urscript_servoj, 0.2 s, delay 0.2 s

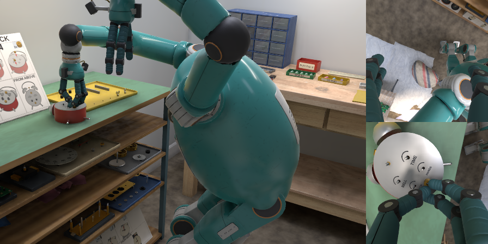R joints 123 45 -67 92 97 -99 -88, 514 -24 72, 1 0 -100, -96 29 -1, 0, tips 0 -2 142, 12 10 144, -12 -1 143. L joints 78 145 -8 107 -31 115 -63, 247 363 328, 0 0 -100, 0 -100 0, 126, tips 0 75 145, 12 -74 147, -12 -74 147. Torso joints 327. Base. Camera 15 1334 559, 8 -93 -36, -99 -11 6
servoj([2.1394, 0.7789, -1.1767, 1.6074, 1.6923, -1.7270, -1.5314]) # right
rq_move(255) # right
set_thumb([0.000, -0.002, 0.142]) # right
set_index([0.012, 0.010, 0.144]) # right
set_middle([-0.012, -0.001, 0.143]) # right
servoj([1.3600, 2.5263, -0.1334, 1.8679, -0.5476, 2.0124, -1.1073]) # left
rq_move(0) # left
set_thumb([0.000, 0.075, 0.145]) # left
set_index([0.012, -0.074, 0.147]) # left
set_middle([-0.012, -0.074, 0.147]) # left
set_torso([0.327])
set_base([0.000, 0.000, 0.0000])

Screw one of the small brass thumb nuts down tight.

servoj([2.1174, 0.7811, -1.1878, 1.6094, 1.6799, -1.7107, -1.3433]) # right
set_thumb([0.000, 0.023, 0.124]) # right
set_index([0.012, -0.014, 0.132]) # right
set_middle([-0.012, -0.018, 0.132]) # right
servoj([1.3502, 2.5262, -0.1274, 1.8636, -0.5478, 2.0110, -1.1081]) # left
set_base([0.000, 0.000, 0.0002])
